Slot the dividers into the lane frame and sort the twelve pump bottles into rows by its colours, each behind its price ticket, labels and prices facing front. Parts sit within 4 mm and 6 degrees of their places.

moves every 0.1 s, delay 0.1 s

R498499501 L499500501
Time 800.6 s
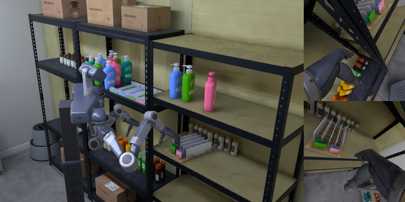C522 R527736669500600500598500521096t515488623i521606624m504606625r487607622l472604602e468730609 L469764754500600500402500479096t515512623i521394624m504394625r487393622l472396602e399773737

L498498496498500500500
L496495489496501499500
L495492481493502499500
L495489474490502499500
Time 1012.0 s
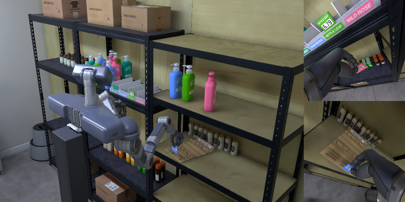C522 R535751693497600499580503560000t515540623i523553625m506552625r490542556l478542551e487732612 L447727760515599502442511420000t515460624i523446625m506447624r490457556l478458551e453713679

R461474476498489502500 L494472499499511498500
R463475477497488503500 L496466495499512499500e497475523
R467477479497489503500 L502461494500511500500
R472479483497491502500 L511457495500509501500
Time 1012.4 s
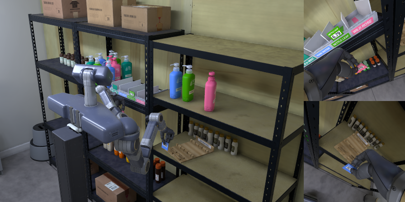C522 R519740684495600496569506572000t515540623i523553625m506552625r490542556l478542551e484735609 L446713759517599499429511431000t515460624i523446625m506447624r490457556l478458551e451703689

R477483486497492502500 L520456497501506502500
R483487489498494502500 L527456499501503502500
R488491492499496501500 L532457500501501502500e511472499
R494495495499498501500 L534459501502499503500e511472497
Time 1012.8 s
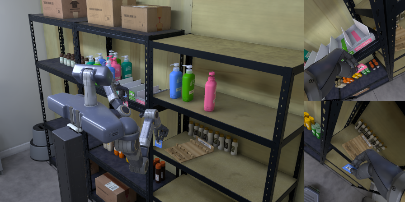C522 R511734679494600493562510578000t515540623i523553625m506552625r490542556l478542551e483735609 L457694759513599499424509435000t515460624i523446625m506447624r490457556l478458551e454691691

L535462501503498503500e510475495
L535464502503497503500
L533469502502497503500
L529476501502498502500
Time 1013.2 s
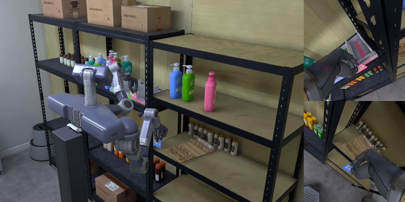C522 R510734679493599492562511578000t515540623i523553625m506552625r490542556l478542551e483735610 L472678761508600502426507433000t515460624i523446625m506447624r490457556l478458551e458680690

L524485501502498502500
L519495501
L514505500502499501500
L507512499
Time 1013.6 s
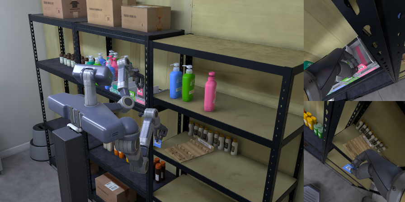C522 R510734679493599492562511578000t515540623i523553625m506552625r490542556l478542551e483735610 L481676762505600505428507431000t515460624i523446625m506447624r490457556l478458551e459678688

L501512498
L499507498
hold
hold
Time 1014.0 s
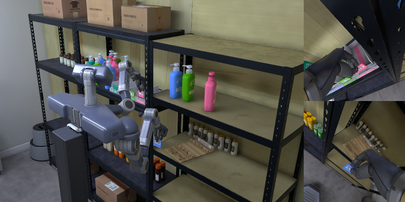C522 R510734679493599492562511578000t515540623i523553625m506552625r490542556l478542551e483735610 L481679762505600505428507431000t515460624i523446625m506447624r490457556l478458551e460681687

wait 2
Rt500512496r500501499
L500498497
hold
Lt501487495m500507497
hold
